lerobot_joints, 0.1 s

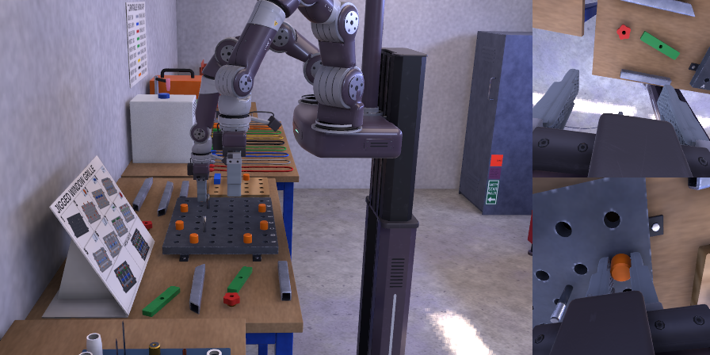R joints 4 53 43 70 0 13 -4, 438 -214 49, 0 0 -100, 0 -100 0, 23. L joints 43 10 38 96 0 37 -43, 322 433 301, 0 0 -100, 0 -100 0, 94. Torso joints 881. Base. Camera 309 1671 692, -4 -96 -29, -100 4 2
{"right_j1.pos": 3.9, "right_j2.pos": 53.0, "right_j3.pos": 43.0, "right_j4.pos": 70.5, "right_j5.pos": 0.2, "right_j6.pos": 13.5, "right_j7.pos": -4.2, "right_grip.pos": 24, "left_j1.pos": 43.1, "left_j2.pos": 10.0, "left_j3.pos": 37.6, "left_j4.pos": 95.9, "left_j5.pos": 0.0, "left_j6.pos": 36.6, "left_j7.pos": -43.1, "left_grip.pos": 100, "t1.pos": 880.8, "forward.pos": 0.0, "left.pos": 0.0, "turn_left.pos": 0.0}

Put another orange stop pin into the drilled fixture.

{"right_j1.pos": 3.8, "right_j2.pos": 53.1, "right_j3.pos": 43.1, "right_j4.pos": 70.5, "right_j5.pos": 0.0, "right_j6.pos": 13.5, "right_j7.pos": -3.9, "right_grip.pos": 36, "left_j1.pos": 43.1, "left_j2.pos": 10.0, "left_j3.pos": 37.6, "left_j4.pos": 95.8, "left_j5.pos": 0.0, "left_j6.pos": 36.6, "left_j7.pos": -43.1, "left_grip.pos": 100, "t1.pos": 880.7, "forward.pos": -0.1, "left.pos": 0.0, "turn_left.pos": 0.0}
